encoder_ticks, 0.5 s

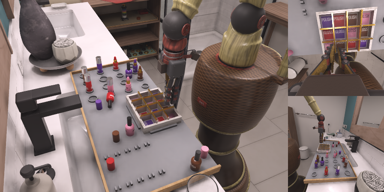R joints -9 1 30 115 -1 34 20, 453 63 103, 1 -1 -100, -18 -98 1, 10. Torso joints 247. Base. Camera 874 585 648, -40 -67 -63, -86 52 0
1949,2056,2390,3352,2037,2437,2275,10,247,0,0,2048

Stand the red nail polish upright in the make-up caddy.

1958,2088,2370,3295,1952,2504,2552,24,247,0,0,2048
